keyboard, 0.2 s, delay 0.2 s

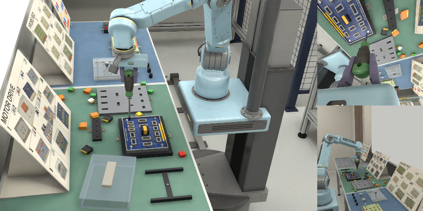R -91 659 1180, 1 100 3, -100 1 6, 31. Base. Camera 852, 2 54 84, 100 -4 0

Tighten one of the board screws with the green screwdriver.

> e2 x30
